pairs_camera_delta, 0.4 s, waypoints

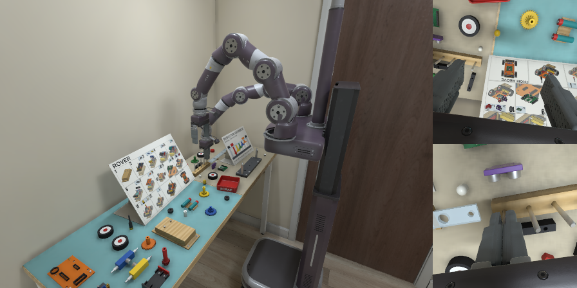R -61 85 1420, 2 92 38, -50 34 -80, 5. L -78 -31 1118, 1 92 38, -49 34 -80, 94. Base. Camera 684, -1 -92 -38

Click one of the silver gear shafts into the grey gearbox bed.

R: position x=+0 y=-15 z=-6 rotation rx=-0.2 ry=-0.1 rz=+0.2 grip=-5 | L: position x=-2 y=+6 z=+11 rotation rx=+0.0 ry=+0.0 rz=+0.1 grip=-40 | base forward=+0 left=+0 turn_left=+0.0
